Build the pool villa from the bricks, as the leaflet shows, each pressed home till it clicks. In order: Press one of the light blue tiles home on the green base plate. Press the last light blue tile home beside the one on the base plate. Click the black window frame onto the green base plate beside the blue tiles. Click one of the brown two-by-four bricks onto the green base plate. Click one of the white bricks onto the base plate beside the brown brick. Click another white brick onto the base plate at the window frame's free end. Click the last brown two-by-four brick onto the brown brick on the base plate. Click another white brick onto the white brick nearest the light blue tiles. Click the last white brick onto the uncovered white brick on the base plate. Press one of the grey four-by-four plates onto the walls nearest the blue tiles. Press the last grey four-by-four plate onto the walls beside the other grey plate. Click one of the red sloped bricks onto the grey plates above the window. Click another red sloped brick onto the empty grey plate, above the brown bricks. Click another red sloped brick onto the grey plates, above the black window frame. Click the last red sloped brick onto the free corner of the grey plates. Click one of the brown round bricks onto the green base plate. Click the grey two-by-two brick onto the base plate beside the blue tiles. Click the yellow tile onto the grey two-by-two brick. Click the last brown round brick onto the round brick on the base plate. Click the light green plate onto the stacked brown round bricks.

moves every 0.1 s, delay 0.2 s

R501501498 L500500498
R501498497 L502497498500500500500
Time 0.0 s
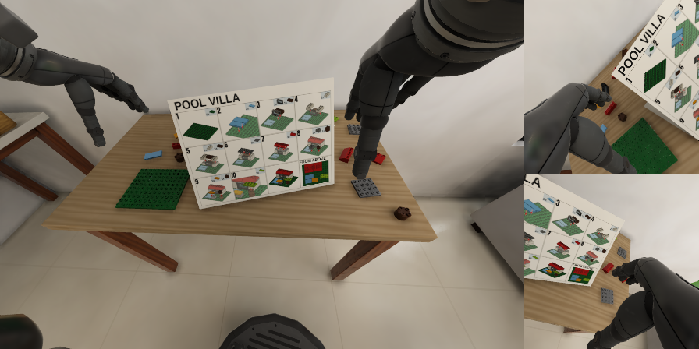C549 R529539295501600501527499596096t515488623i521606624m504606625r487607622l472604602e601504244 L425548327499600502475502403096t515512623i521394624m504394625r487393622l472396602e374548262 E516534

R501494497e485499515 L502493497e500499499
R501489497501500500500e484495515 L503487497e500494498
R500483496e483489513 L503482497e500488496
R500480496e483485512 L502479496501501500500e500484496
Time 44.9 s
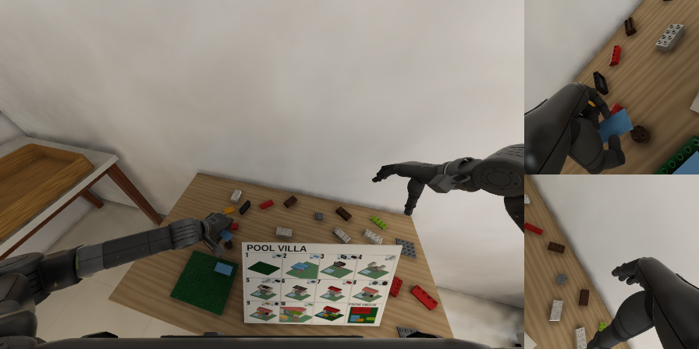C547 R591602322500600500474500596096t515488623i521606624m504606625r487607622l472604602e631586236 L463664317500600500451500413015t516475607i517433609m507455563r490457556l478459551e381598264 E500547

L497512451499489500500
L498518458499491500500
L498523472500494500500
L499525485500497500500
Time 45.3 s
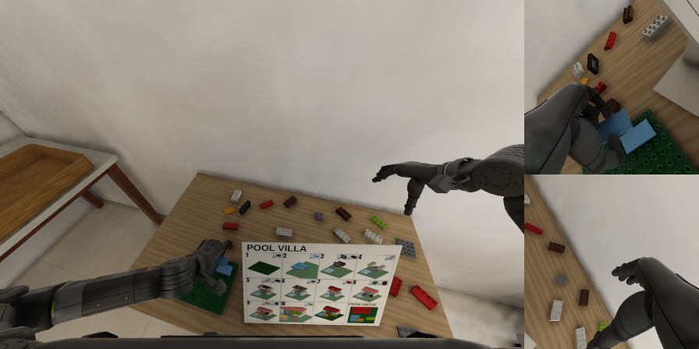C547 R591602322500600500474500596096t515488623i521606624m504606625r487607622l472604602e631586237 L462667295500600500467500406015t516475607i517433609m507455563r490457556l478459551e379602251 E500547

L499521496e505507497
L500515500e504505501
L499508501e502502501
Le501501500
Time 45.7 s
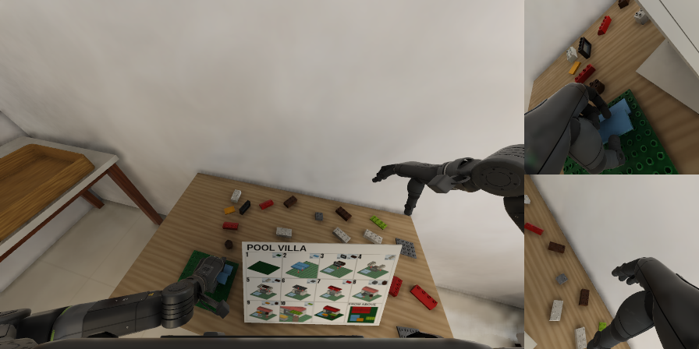C547 R591602322500600500474500596096t515488623i521606624m504606625r487607622l472604602e631586237 L462676287500600500472500404015t516475607i517433609m507455563r490457556l478459551e380606245 E500547

hold
hold
hold
hold
L500500502
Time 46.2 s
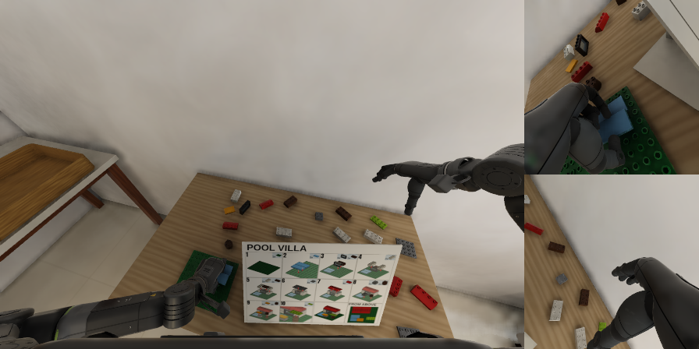C547 R591602322500600500474500596096t515488623i521606624m504606625r487607622l472604602e631586237 L462678287500600500472500404015t516475607i517433609m507455563r490457556l478459551e381606245 E500547

hold
L500500502t501489495i503514493
hold
hold
hold
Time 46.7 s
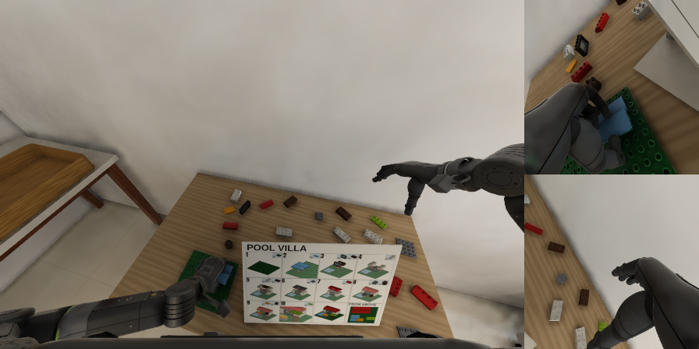C547 R591602322500600500474500596096t515488623i521606624m504606625r487607622l472604602e631586237 L462678287500600500472500404015t516475607i517433609m507455563r490457556l478459551e381607245 E500547

L499504500500496500500
L499508500500494500500
L500507500500496500500
L500504500
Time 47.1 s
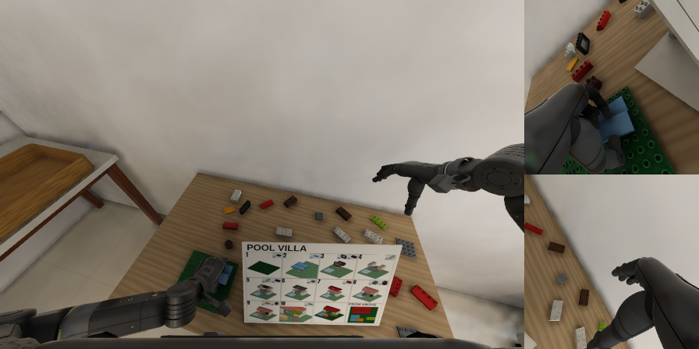C547 R591602322500600500474500596096t515488623i521606624m504606625r487607622l472604602e631586237 L462680287500600500475500403015t516475607i518433609m507455563r490457556l478459551e381607245 E500547

L499502501
hold
hold
Lt500494498i500507497
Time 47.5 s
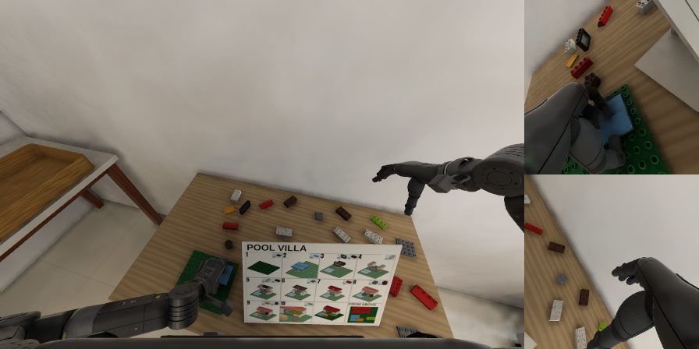C547 R591602322500600500474500596096t515488623i521606624m504606625r487607622l472604602e631586237 L462681287500600500478501403015t516475607i518433609m507455563r490457556l478459551e383609244 E500547

L499500500t499500500i500501500
Lt500501500i500499500
Lt500502500i500498500
Lt500503500i500497500
Lt500504500i500496500
Lt500504500i499493500m500501504r500501502l500501503
Lt500502500m500501506r500502506
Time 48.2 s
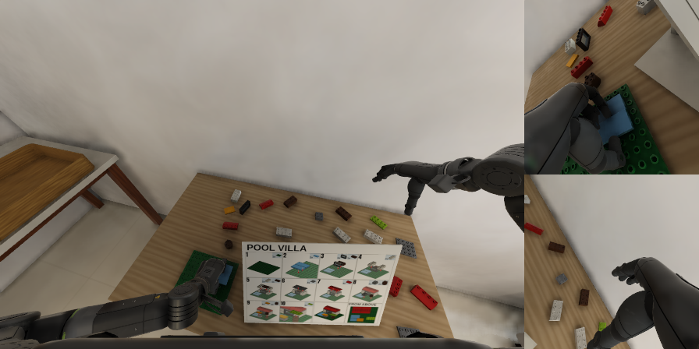C547 R591602322500600500474500596096t515488623i521606624m504606625r487607622l472604602e631586237 L462681287500600500478500403018t516477607i518432608m507455563r490457556l478459551e382609244 E500547

Li498495499m500500506r500501505l501502506
Lm500500506r500501503l500501503
Lt501500499i499499499m500500505r500500502
L500498501i500502500m500501504r500500502l500500502
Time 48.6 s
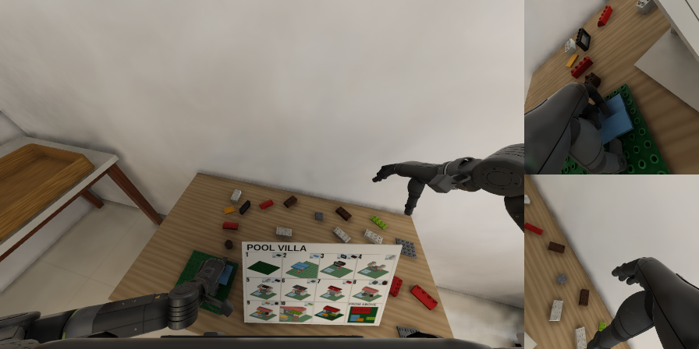C547 R591602322500600500474500596096t515488623i521606624m504606625r487607622l472604602e631586237 L462681287500600500478500403024t516480607i517425608m507456568r490459561l478460554e382609244 E500547

L500496501m500500503r500500503
L500495501
L498494501r500500502l501500502
L497493502
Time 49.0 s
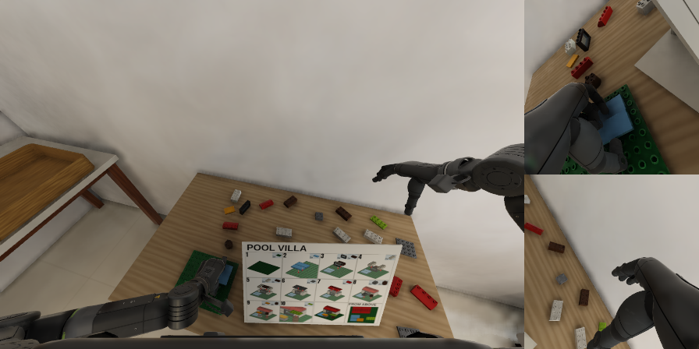C547 R591602322500600500474500596096t515488623i521606624m504606625r487607622l472604602e631586237 L462681287500600500478500403024t517480606i516426607m507457573r490459563l478461557e382609244 E500547

L497494502r500501501
Ll500500501
hold
hold
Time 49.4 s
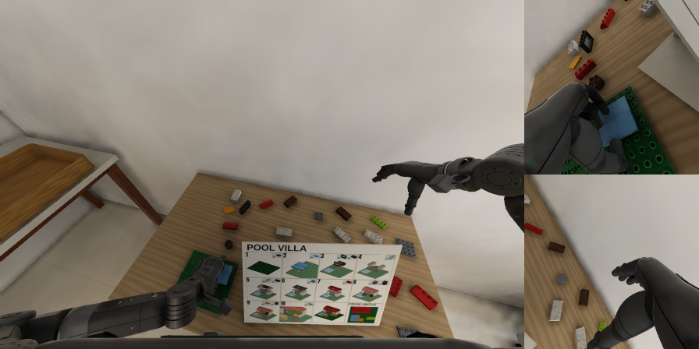C547 R591602322500600500474500596096t515488623i521606624m504606625r487607622l472604602e631586237 L461678287500600500477500403024t517480606i516426607m507456574r490459565l479461559e381607244 E500547

Lt500496500i500505500
L499500501
Li500505500
L499501501t500497500i500505500
Li500505500
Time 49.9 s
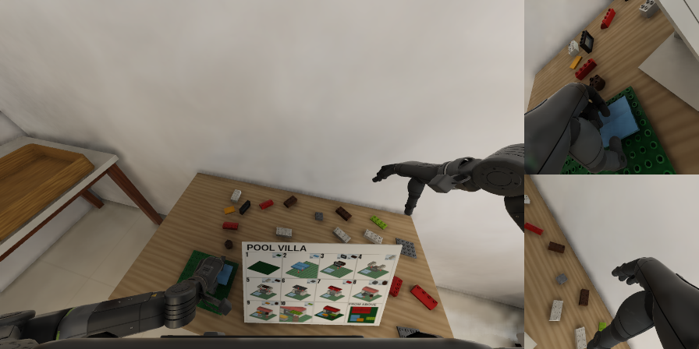C547 R591602322500600500474500596096t515488623i521606624m504606625r487607622l472604602e631586237 L461678287500600500477500403018t517477606i517430608m507456574r490460566l479461560e381607244 E500547

Lt501498500i501505500
L500501500t501497500i501505500
Lt501497500i501505500
Lt500496500i500505500
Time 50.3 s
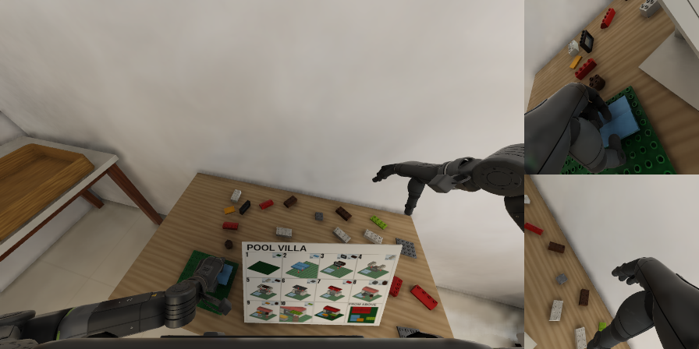C547 R591602322500600500474500596096t515488623i521606624m504606625r487607622l472604602e631586237 L461678288500600500478500403013t517474606i518436608m507456574r490460566l479461560e381607244 E500547

L499501501t500496500i500505500
Lt500496500i501505500
L499501501t500496500i501505500
L500503501t500496500i501505500
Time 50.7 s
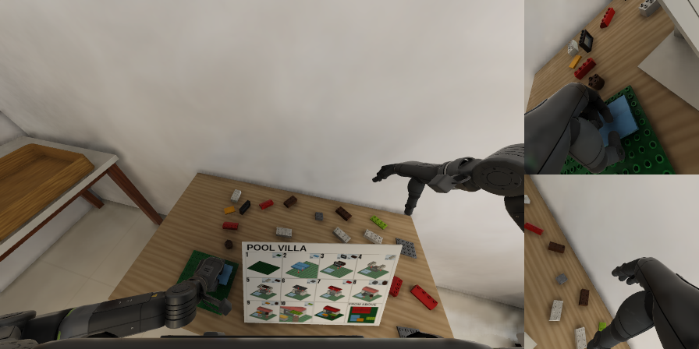C547 R591602322500600500474500596096t515488623i521606624m504606625r487607622l472604602e631586237 L461679287500600500478500403005t518469606i518442608m507456574r490460566l479461560e381607244 E500547

L500505500t500496500i500505500
L499507500t500496500
L499508500499500501500t500497500
L498511499t500497500
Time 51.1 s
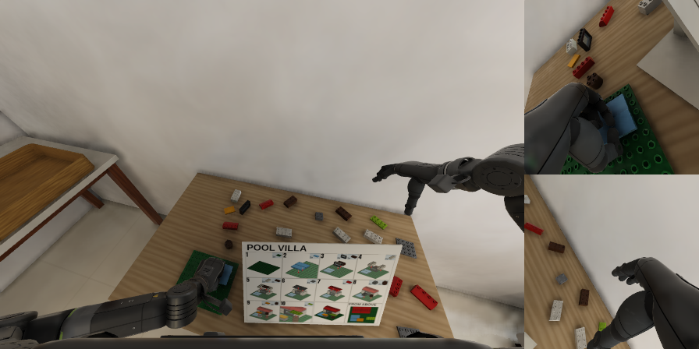C547 R591602322500600500474500596096t515488623i521606624m504606625r487607622l472604602e631586237 L461681287500600500478500403000t518465606i519448608m507456574r490460566l479461560e382608244 E500547

L498513498498500501500t500497501
L498515498t500497501
L498516497e503503502
L498517496498500501500
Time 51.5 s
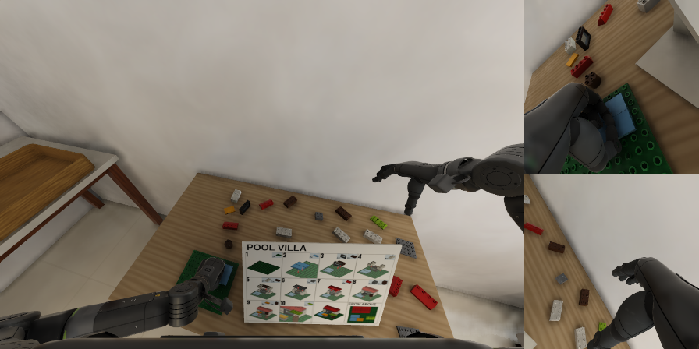C547 R591602322500600500474500596096t515488623i521606624m504606625r487607622l472604602e631586237 L461682288500600500478500403000t518461605i520450605m507456574r490460566l479461560e382609244 E500547

L498518496497500501500
L498518496496500502500
L498517497496500502500
L498511497498500502500
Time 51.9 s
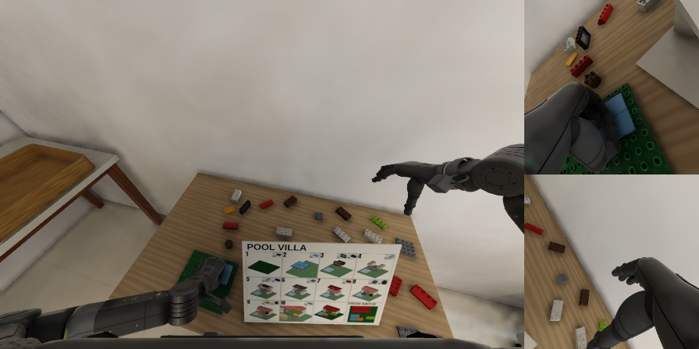C547 R591602323500600500474500596096t515488623i521606624m504606625r487607622l472604602e631586238 L461682289501600500478500402000t517461604i520450604m507456574r490460566l479461560e382608246 E500547

L498502497501500501500t500503502i499496503
L498492498t501495498i501503499m500500498r500500499l500500499
L499481499t502486492i502512493m500500497r500500497l500500497
L499472500t503479486i504518487m500500497l501500497
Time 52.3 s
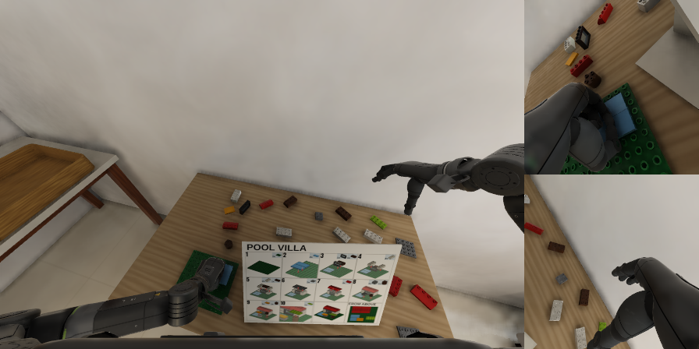C547 R591602322500600500474500597096t515488623i521606624m504606625r487607622l472604602e631586237 L461682287500600499478499402000t517462606i519448606m507456574r490460566l479461560e382608245 E500547

L500471500501500500500i503517487m500500497r500500497
L499482501t504480487i504518487m500500497r500500497l501499498
L500493501t504480486m500500497l500500498
Li504518486m500500497r500500497l500500498
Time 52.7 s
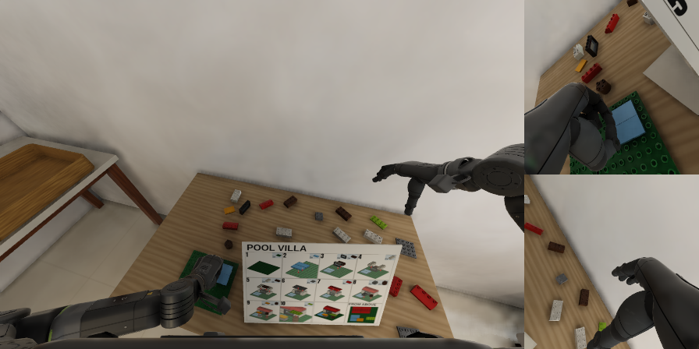C547 R591602322500600500474500596096t515488623i521606624m504606625r487607622l472604602e631586237 L461671287500600500478500402000t517459605i520450606m507456570r490460562l479461557e380606245 E500547

Lt504479485i504518485m500500497r500500497l500500498
Lt503483488i503515489
Lt503486494i502511497m500501502
Lt502503511i499490515m499502520r500500501
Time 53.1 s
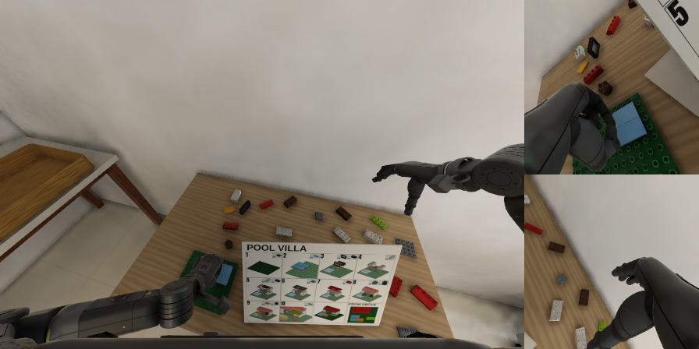C547 R591602322500600500474500596096t515488623i521606624m504606625r487607622l472604602e631586237 L461671287500600500478500402000t517459606i520450607m507456567r491460559l479460554e380605245 E500547

L499500501t499529520i500462521m498480548r500500502l500500502
Lt497550514i503450514m496445554r499499505l500500503
Lt497547506i504461503m500444537r499500504l500501503
Li505479497r500501503l500500502
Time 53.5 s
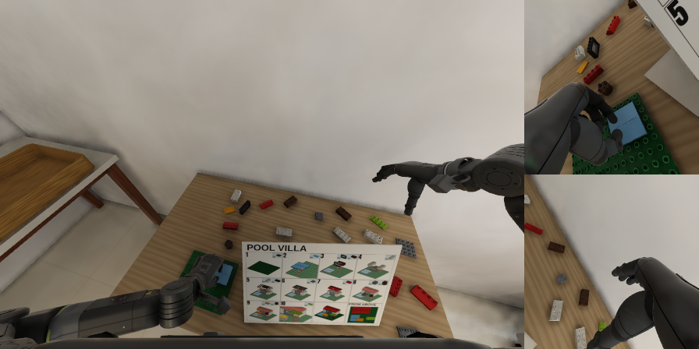C547 R591602322500600500474500596096t515488623i521606624m504606625r487607622l472604602e631586237 L461671287500600500478500402020t518474622i518427627m505451602r491460560l479460554e380605245 E500547

Lt500511498i503490498m503482500r500500502l500500502
Li502494498m501489499r500500502
Ll500500502
L499498501t500497501i500502501m500503500r500499502
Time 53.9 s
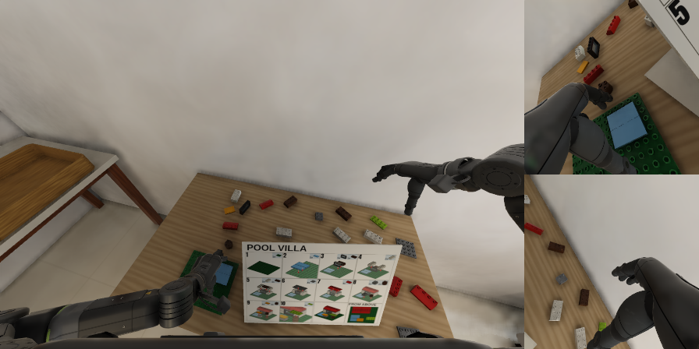C547 R591602322500600500474500596096t515488623i521606624m504606625r487607622l472604602e631586237 L461671288500600500478500402096t515512623i524396625m506399626r490460564l478460558e380605245 E500547

L498491502t500491501i500508500m500512500
L497483505t500486501i500511500m500512500
L491475514500501500500t500486501i500510500m500512500e490483511
L485469523500502500500t500488500i500510500m500512500
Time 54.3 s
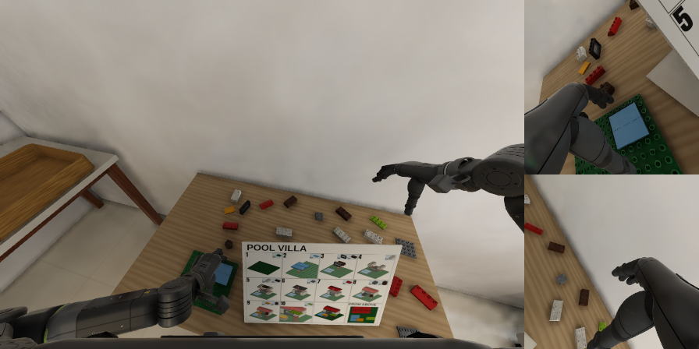C547 R591602322500600500474500596096t515488623i521606624m504606625r487607622l472604602e631586237 L461668288500600500478500402089t515507624i524402626m506403625r490460566l478460559e379605245 E500547

L481468528t500487500i500512500m500512500
L480471529499502500500t500488500i500511500m500512500
L482477526t500489500i500511500m500512500
L485483522500501499500t500490500i500512500m500511500
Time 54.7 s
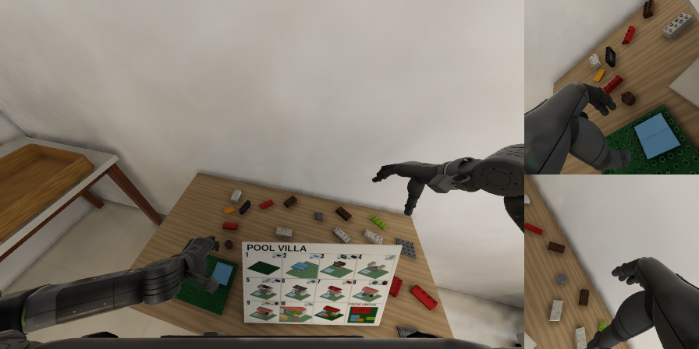C547 R591602322500600500474500596096t515488623i521606624m504606625r487607622l472604602e631586236 L455656297500600500476500403059t515490624i524416626m506417625r490459566l478460559e374596249 E500547

L489493515t500491500i500505500m500505500
L494500509t500498500i500505500m500503500
L500496507500498500500t500497500
L504488511500495500500t500497499i500505499m500504499r500500499
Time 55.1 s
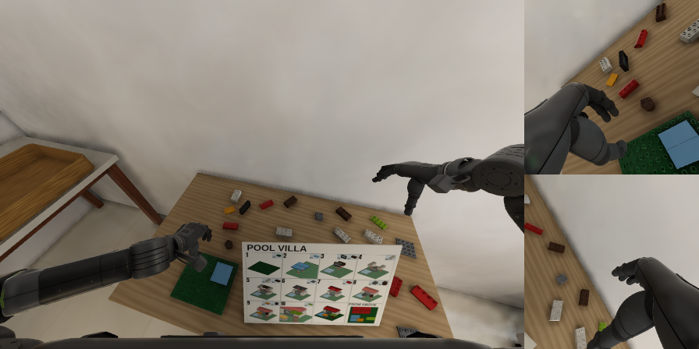C547 R591602322500600500474500596096t515488623i521606624m504606625r487607622l472604602e631586236 L449651305500600500475500403036t515479625i524427626m506428625r490459566l478460559e371588251 E500547

L510488519500489500500t500499500i500501500m500501500
L515494526500484500500t500499500
L517499530500481500500
L517501531500481501500e534530531
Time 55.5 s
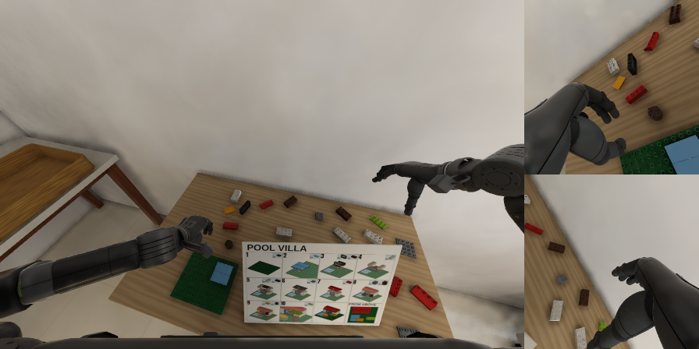C547 R591602322500600500474500596096t515488623i521606624m504606625r487607622l472604602e631586237 L452647311501600500486500401031t515477624i524431625m506431625r490459566l478460559e373591255 E500547

L517501531500481501500r500500501e536526531
L517501530500481500500e537523528
L516502530500480500500e538520526
L516502530500480500500
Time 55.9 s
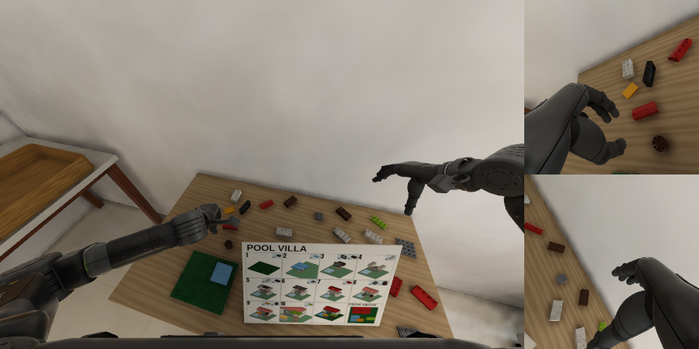C547 R591602322500600500474500596096t515488623i521606624m504606625r487607622l472604602e631586236 L459648323500600500513500401032t515477624i524430626m506430625r490460566l478460559e387603267 E500547

L516501530501481500500
L516501530501481500500
L516502530500481501500
L516502530500481501500
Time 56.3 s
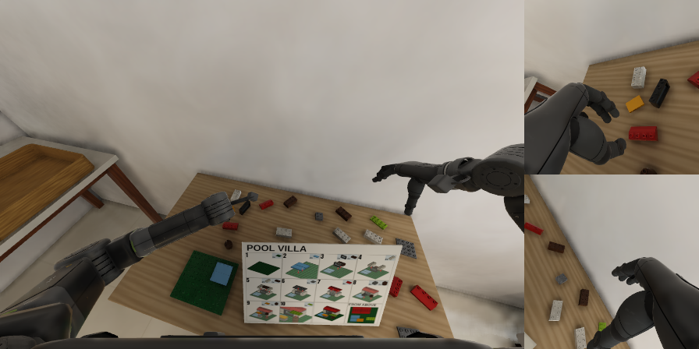C547 R591602322500600500474500596096t515488623i521606624m504606625r487607622l472604602e631586236 L466649336500600500541500409032t515477624i524430626m506430625r490460566l478460559e403611278 E500547

L516502529500481500500
L516503530501481500500
L515509530501481500500e541495518
L515515528501482500500
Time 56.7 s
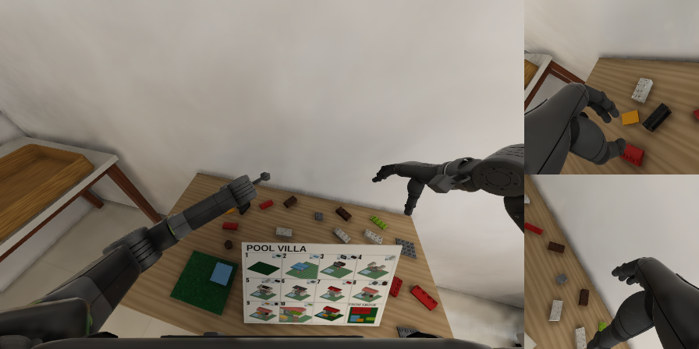C547 R591602322500600500474500597096t515488623i521606624m504606625r487607622l472604602e630586236 L473650348500600499565499424032t515477624i524430626m506430625r490460566l478460559e421613286 E500547

L511522520500487500500
L506525511500493500500
L500522504501497500500
L499516500
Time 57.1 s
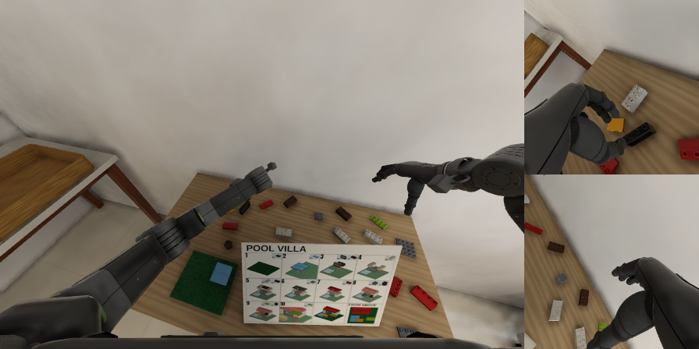C548 R591602322500600500474500596096t515488623i521606624m504606625r487607622l472604602e630586236 L479657358500600499580500440032t515477624i524430626m506430625r490460566l478460559e437611292 E500547

L499508499
hold
hold
hold
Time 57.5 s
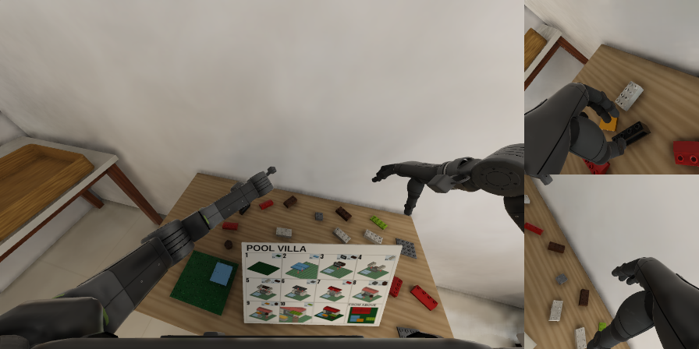C547 R591602322500600500474500596096t515488623i521606624m504606625r487607622l472604602e630586236 L479663359500600500581500441032t515477624i524430626m506430625r490460566l478460559e440613291 E500547

hold
hold
L499499498
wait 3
L499510500500499500500
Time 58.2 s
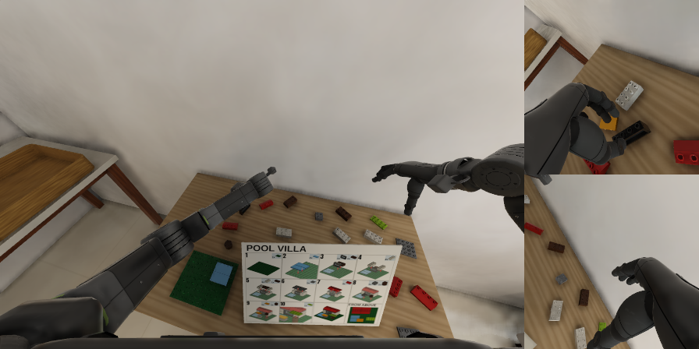C547 R591602322500600500474500596096t515488623i521606624m504606625r487607622l472604602e630586236 L479663359500600500581500441032t515477624i524430626m506430625r490460566l478460559e440613291 E500547

L499519500
L499521499500499500500
L499515500
L499511500
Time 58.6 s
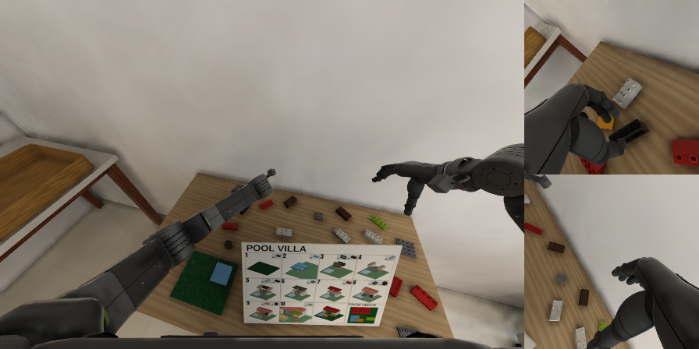C547 R591602322500600500474500596096t515488623i521606624m504606625r487607622l472604602e630586236 L479667359500600500581500442032t515477624i524430626m506430625r490460566l478460559e441614290 E500547

L499508499
L499504499
hold
hold
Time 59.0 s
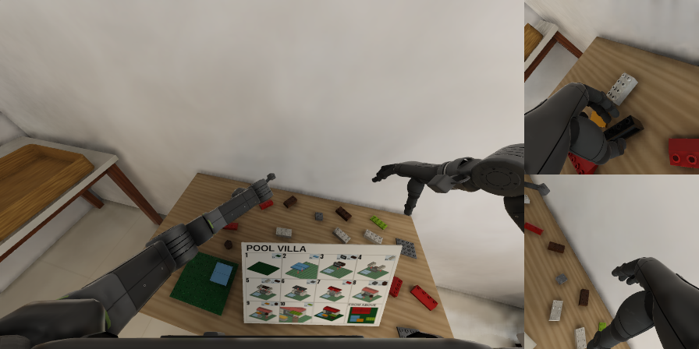C547 R591602322500600500474500596096t515488623i521606624m504606625r487607622l472604602e630586236 L479673359500600500581500442032t515477624i524430626m506430625r490460566l478460559e443615289 E500547

Lt500497500i500504500m500503500
Lt500495500i500506500m500505500
Li500506500
Lt500496500i500506500m500505500
Lt500496500i500506500m500505500
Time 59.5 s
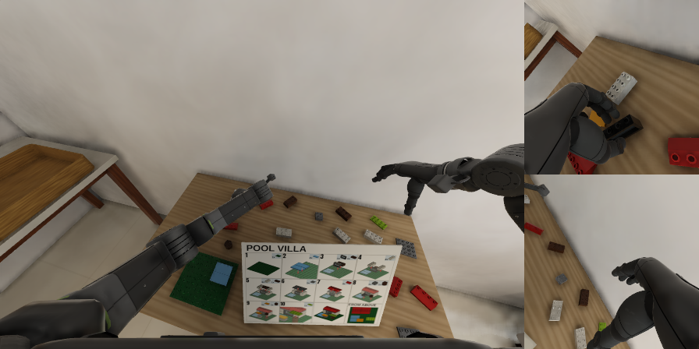C547 R591602322500600500474500596096t515488623i521606624m504606625r487607622l472604602e630586236 L479673359500600500581500442026t515474624i524433626m506432625r490460566l478460559e443615289 E500547

Lt500496500i500506500m500505500
Lt500496500i500507500m500505500
Lt500496500i500507499m500505500
Lt499500500i500501499m500505500
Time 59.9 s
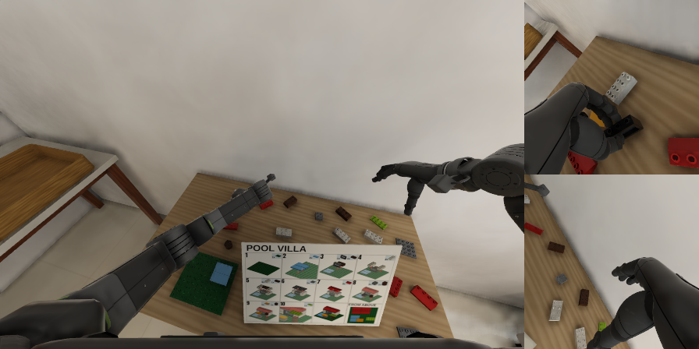C547 R591602322500600500474500596096t515488623i521606624m504606625r487607622l472604602e630586236 L479673359500600500581500442015t515469624i524440626m506439625r490460566l478460559e443615289 E500547

Lt500493498i499504498m500502498r500500499
Lt501486496i498506498m500503498r500500497l501500498
Lt502481494i498509498m500505497
Li498509497m500506497r500500497l501499497
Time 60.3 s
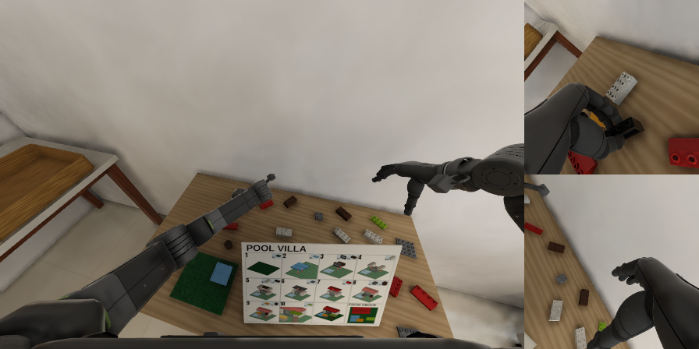C547 R591602322500600500474500596096t515488623i521606624m504606625r487607622l472604602e630586236 L479673359500600500581500442013t515470625i524443626m506442626r490460566l478460559e443615289 E500547

Li498510497m500508497r500500497
Li498510496r500500497l500500498
Lr500500497l500500498
hold
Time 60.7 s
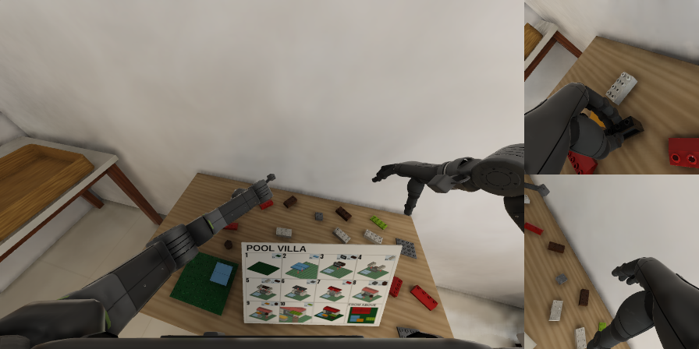C547 R591602322500600500474500596096t515488623i521606624m504606625r487607622l472604602e630586236 L479673359500600500581500442011t515468624i524443626m507441625r490460563l479460556e443615289 E500547

L499498500r500500497l500499498
L499493500
L499487500
L499480499r500499498l500499498e494495505
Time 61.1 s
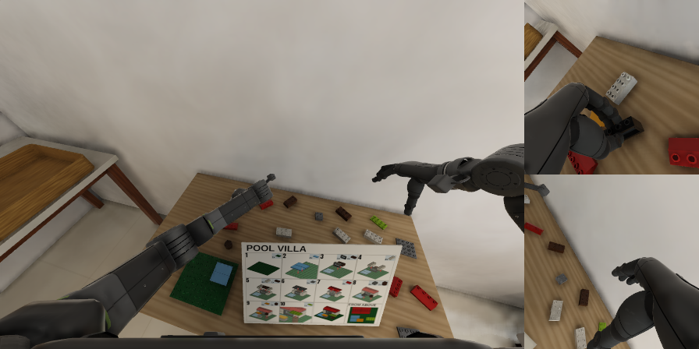C547 R591602322500600500474500596096t515488623i521606624m504606625r487607622l472604602e630586236 L479673359500600500581500442010t515468624i524443626m507442625r490460559l478459554e443615289 E500547

L499475499
L499472500
L499472500t503483495r499499499l500500499
L500476500
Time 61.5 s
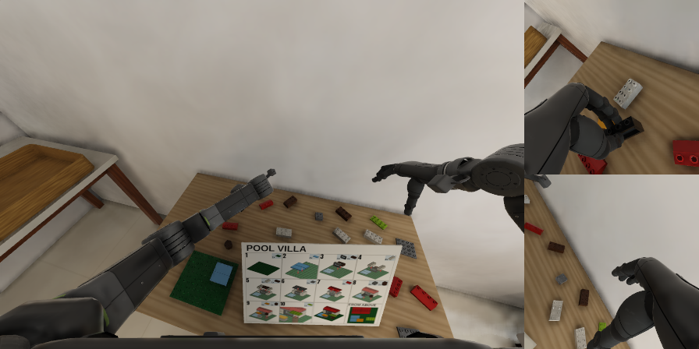C547 R591602322500600500474500596096t515488623i521606624m504606625r487607622l472604602e630586236 L479664359500600500581500442010t515468624i524443626m507442625r490459557l478458552e441613291 E500547

L500480500
L499484500
L499488499
L499494499
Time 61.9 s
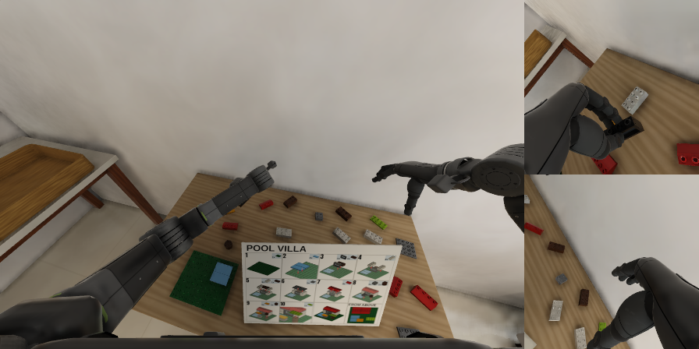C547 R591602322500600500474500596096t515488623i521606624m504606625r487607622l472604602e630586236 L479655359500600500581500442010t515468625i524443626m507442625r490458556l478458551e439611292 E500547

hold
hold
hold
B498499505
B494496518
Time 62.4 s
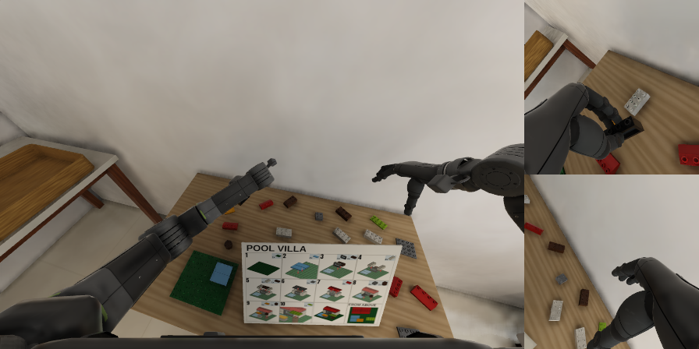C547 R591602322500600500474500596096t515488623i521606624m504606625r487607622l472604602e630586236 L479653359500600500581500442010t515468625i524443626m507442625r490458556l478458551e439611293 E500547

B487491536
B482487552
B479484560
B478484561
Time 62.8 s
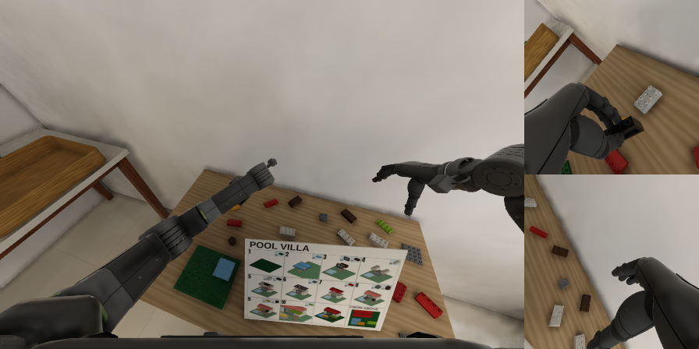C548 R591602322500600500474500597096t515488623i521606624m504606625r487607622l472604602e631586233 L479653358500600500581500442010t515468625i524443626m507442625r490458556l478458551e441611294 E500547

B480486555
B486490541
B493495522
hold
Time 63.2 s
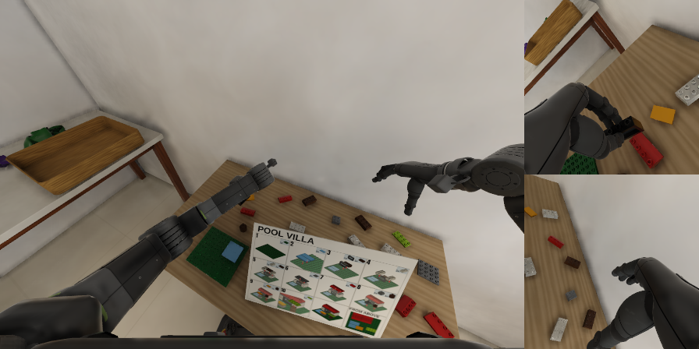C547 R591602322500600500474500597096t515488623i521606624m504606625r487607622l472604602e629586236 L479653359500600500581501442010t515468625i524443626m507442625r490458556l478458551e439611296 E500547

hold
hold
hold
Li499509497m499508496r500499500
